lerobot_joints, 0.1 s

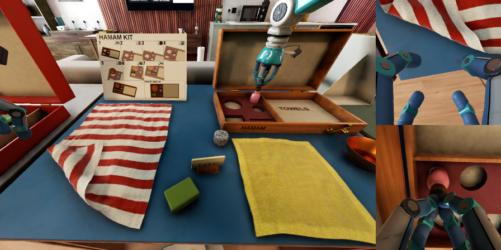R joints 84 51 -117 53 -56 58 66, 570 -429 111, 0 -1 -100, -53 85 -1, 0, tips 0 -6 124, 7 0 124, 0 7 124, -7 0 125. L joints 78 68 -88 126 -97 71 3, 360 251 171, 0 0 -100, 31 -95 0, 55, tips 0 34 123, 34 0 123, 0 -34 123, -34 0 123. Torso joints 484. Base. Head -14 42. Camera 158 -20 324, 72 -18 -67, -24 -97 0
{"right_j1.pos": 84.3, "right_j2.pos": 51.3, "right_j3.pos": -117.4, "right_j4.pos": 53.2, "right_j5.pos": -55.9, "right_j6.pos": 58.4, "right_j7.pos": 65.7, "right_grip.pos": 0, "right_thumb_x.pos": 0.0, "right_thumb_y.pos": -6.3, "right_thumb_z.pos": 124.3, "right_index_x.pos": 7.3, "right_index_y.pos": 0.0, "right_index_z.pos": 124.2, "right_middle_x.pos": 0.0, "right_middle_y.pos": 7.3, "right_middle_z.pos": 124.0, "right_ring_x.pos": -7.0, "right_ring_y.pos": 0.0, "right_ring_z.pos": 124.7, "left_j1.pos": 78.3, "left_j2.pos": 68.5, "left_j3.pos": -88.2, "left_j4.pos": 126.2, "left_j5.pos": -96.7, "left_j6.pos": 71.5, "left_j7.pos": 2.7, "left_grip.pos": 44, "left_thumb_x.pos": 0.0, "left_thumb_y.pos": 34.4, "left_thumb_z.pos": 123.3, "left_index_x.pos": 34.2, "left_index_y.pos": 0.0, "left_index_z.pos": 123.4, "left_middle_x.pos": 0.0, "left_middle_y.pos": -34.4, "left_middle_z.pos": 123.2, "left_ring_x.pos": -33.8, "left_ring_y.pos": 0.0, "left_ring_z.pos": 123.1, "t1.pos": 483.8, "forward.pos": 0.0, "left.pos": 0.0, "turn_left.pos": 0.0, "pan.pos": -13.9, "tilt.pos": 41.9}

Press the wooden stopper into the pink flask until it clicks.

{"right_j1.pos": 83.9, "right_j2.pos": 51.2, "right_j3.pos": -117.3, "right_j4.pos": 52.9, "right_j5.pos": -55.9, "right_j6.pos": 58.2, "right_j7.pos": 65.5, "right_grip.pos": 0, "right_thumb_x.pos": 0.0, "right_thumb_y.pos": 0.1, "right_thumb_z.pos": 121.0, "right_index_x.pos": -0.9, "right_index_y.pos": 0.0, "right_index_z.pos": 119.9, "right_middle_x.pos": 0.0, "right_middle_y.pos": 0.3, "right_middle_z.pos": 120.6, "right_ring_x.pos": 2.4, "right_ring_y.pos": 0.0, "right_ring_z.pos": 120.0, "left_j1.pos": 78.3, "left_j2.pos": 68.5, "left_j3.pos": -88.2, "left_j4.pos": 126.2, "left_j5.pos": -96.6, "left_j6.pos": 71.5, "left_j7.pos": 2.7, "left_grip.pos": 44, "left_thumb_x.pos": 0.0, "left_thumb_y.pos": 34.5, "left_thumb_z.pos": 123.3, "left_index_x.pos": 34.3, "left_index_y.pos": 0.0, "left_index_z.pos": 123.4, "left_middle_x.pos": 0.0, "left_middle_y.pos": -33.6, "left_middle_z.pos": 123.2, "left_ring_x.pos": -33.7, "left_ring_y.pos": 0.0, "left_ring_z.pos": 123.5, "t1.pos": 483.8, "forward.pos": 0.0, "left.pos": 0.0, "turn_left.pos": 0.0, "pan.pos": -13.9, "tilt.pos": 41.9}
